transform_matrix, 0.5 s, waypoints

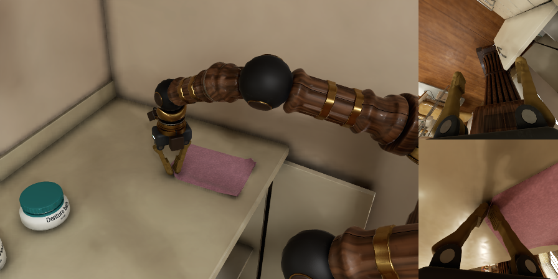R 435 -608 914, 1 0 -100, -100 -5 -1, 1. L 430 -4 1034, 0 0 -100, 0 -100 0, 100. Camera 648 262 1631, -27 -77 -58, -95 32 2
right matrix: 0.048 -0.999 0.006 0.435 -0.999 -0.048 -0.001 -0.608 0.002 -0.006 -1.000 0.914; gripper: 0.001
left matrix: 1.000 0.001 -0.002 0.430 0.001 -1.000 0.003 -0.004 -0.002 -0.003 -1.000 1.034; gripper: 0.100

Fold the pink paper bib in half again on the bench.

right matrix: -0.062 -0.998 0.004 0.404 -0.998 0.062 0.000 -0.605 0.000 -0.004 -1.000 0.932; gripper: 0.000
left matrix: 1.000 0.001 -0.001 0.430 0.001 -1.000 0.003 -0.004 -0.001 -0.003 -1.000 1.034
